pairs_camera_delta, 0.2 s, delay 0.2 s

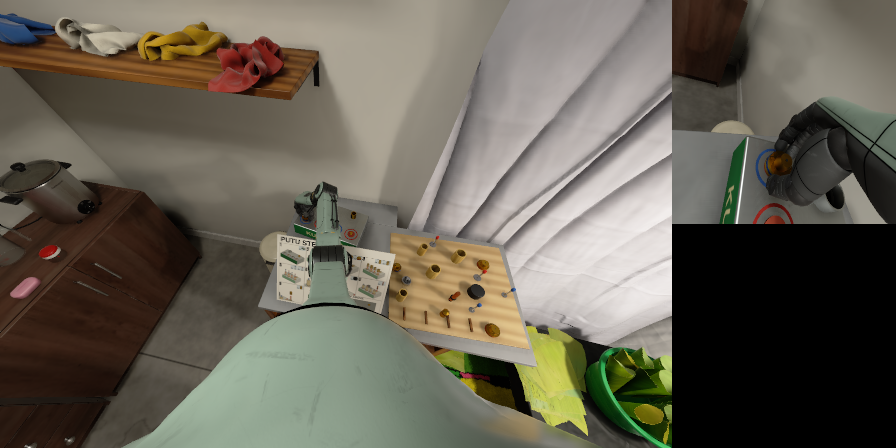R -141 -40 1081, -2 59 80, -70 -58 41, 34, tips 20 29 148, 31 83 150, 8 82 150, -13 49 80. Base. Camera 1727, 2 -60 -80

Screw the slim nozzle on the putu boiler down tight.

position x=+0 y=+0 z=+0 rotation rx=-0.2 ry=+8.7 rz=+11.6 grip=-17 thumb thumb_x=+1 thumb_y=+13 thumb_z=-3 index index_x=-1 index_y=-6 index_z=-2 middle middle_x=+0 middle_y=-8 middle_z=-3 ring ring_x=+0 ring_y=+0 ring_z=-4 | base forward=+0 left=+0 turn_left=+0.0
